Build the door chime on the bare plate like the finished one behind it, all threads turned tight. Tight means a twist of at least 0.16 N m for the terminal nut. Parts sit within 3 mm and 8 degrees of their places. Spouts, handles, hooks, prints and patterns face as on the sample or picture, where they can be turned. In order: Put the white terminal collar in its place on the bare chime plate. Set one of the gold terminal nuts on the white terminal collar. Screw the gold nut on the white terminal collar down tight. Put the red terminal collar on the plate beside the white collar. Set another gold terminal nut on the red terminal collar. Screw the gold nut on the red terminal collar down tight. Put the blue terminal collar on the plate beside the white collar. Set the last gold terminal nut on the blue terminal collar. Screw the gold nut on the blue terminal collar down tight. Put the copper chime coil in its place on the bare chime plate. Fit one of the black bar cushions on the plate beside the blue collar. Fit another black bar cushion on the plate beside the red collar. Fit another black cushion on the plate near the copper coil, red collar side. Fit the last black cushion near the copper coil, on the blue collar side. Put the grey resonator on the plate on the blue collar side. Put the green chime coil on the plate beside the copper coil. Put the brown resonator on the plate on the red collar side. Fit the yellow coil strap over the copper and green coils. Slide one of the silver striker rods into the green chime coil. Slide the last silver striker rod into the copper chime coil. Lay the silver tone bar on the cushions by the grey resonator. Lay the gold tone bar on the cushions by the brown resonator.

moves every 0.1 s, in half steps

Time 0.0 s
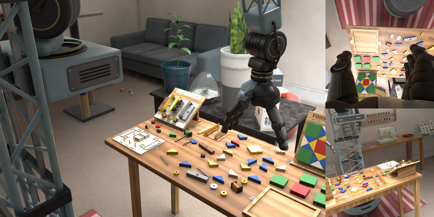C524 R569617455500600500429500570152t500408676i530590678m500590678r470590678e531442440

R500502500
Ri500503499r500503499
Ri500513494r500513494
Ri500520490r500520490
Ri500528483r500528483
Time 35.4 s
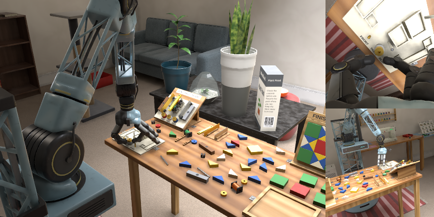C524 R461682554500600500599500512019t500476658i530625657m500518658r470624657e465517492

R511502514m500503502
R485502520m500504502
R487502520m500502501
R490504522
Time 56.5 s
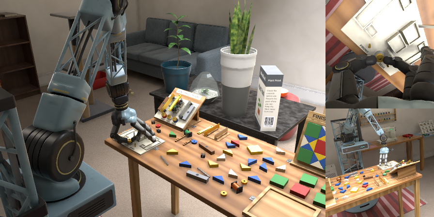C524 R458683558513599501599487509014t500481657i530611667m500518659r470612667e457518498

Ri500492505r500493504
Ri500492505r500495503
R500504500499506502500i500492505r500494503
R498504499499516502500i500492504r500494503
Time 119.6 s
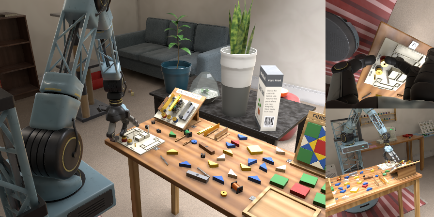C524 R446681565500600501540499592022t500477658i530624657m500522660r470625657e443517502

R532506492
R532504486m500497499
R528504486m500495498
R518504488m500494498
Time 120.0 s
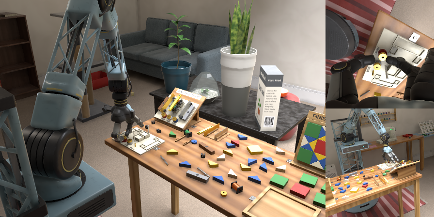C524 R452681563500600500540500592026t500476658i530624657m500525661r470625657e446517501

Rm500494498
hold
Rm500494498
hold
R505504504m500493498
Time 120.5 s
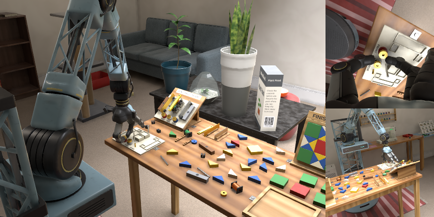C524 R453681563500600500540500591025t500476658i530624657m500524661r470625657e447517501

R512504516
R508504526m500493498e507502499
R492502529m500499500e498500499
R477502523m500503501e487496499
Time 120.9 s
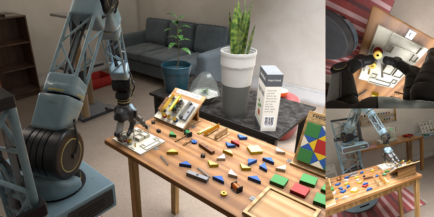C524 R453682566500600500540500591020t500474658i530624657m500518659r470625657e448519502

R472500523m500504501e483494499
R478502525500502500500t500503499e485496500
R485504528e490500502
R483504510t500505498e488492493
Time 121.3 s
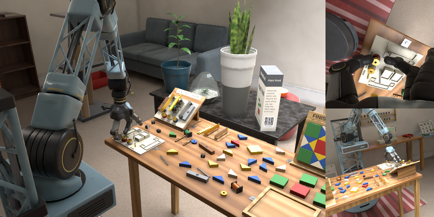C524 R449681570500600499541501591026t500472659i530624657m500521660r470625657e445520505

R473502466t500506497e481474474
R478502446t500504498e485466465
R500500465t500501500e500476471
R523504493t500499501e513488481
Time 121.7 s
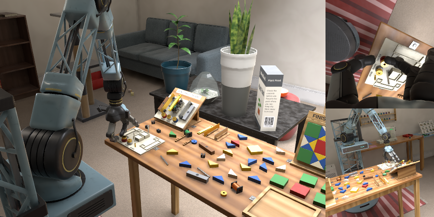C524 R445681564500600500541500591022t500477657i530624657m500522660r470625657e443517502

R532504497e515490485
R533504489e516490483
R533504484500502500500e517488481
R527504492m500495499
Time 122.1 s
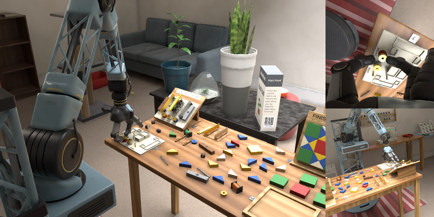C524 R450681564500600500541500591026t500476658i530624657m500526661r470625657e446517501

R524504510m500495499
R511504525m500495499
R492504529m500499500
R477502523m500501500
